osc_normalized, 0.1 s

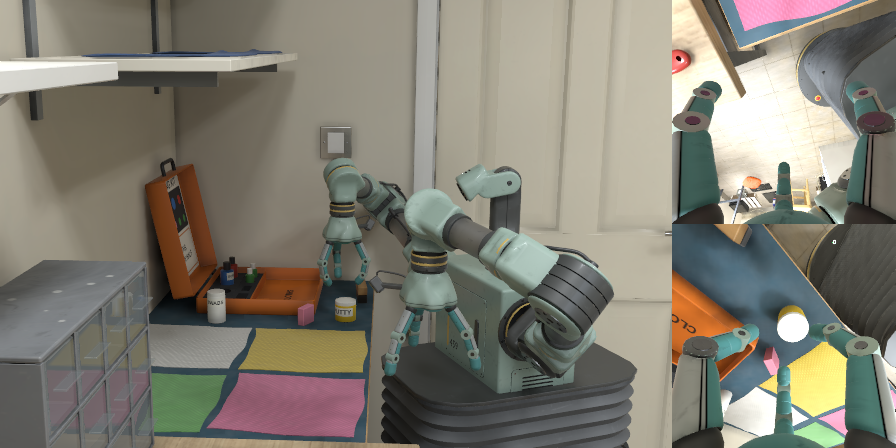R 230 -379 102, 1 0 -100, 14 99 0, 65, tips 0 -41 147, 35 20 147, -35 20 147. L 301 232 134, 0 0 -100, -17 -99 0, 142, tips 0 82 147, 71 -41 147, -71 -41 147. Base. Camera 889 1431 643, -33 -92 -21, -94 33 0

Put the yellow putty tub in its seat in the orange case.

[-0.002, 0.006, -0.015, 0.000, 0.000, 0.000, 0.09, 0.000, 0.000, 0.000, 0.000, 0.000, 0.000, 0.000, 0.000, 0.000, 0.000, 0.000, 0.000, 0.000, 0.000, 0.000, -1.00, 0.000, 0.000, 0.000, 0.000, 0.000, 0.000, 0.000, 0.000, 0.000, 0.000, 0.000, 0.000]
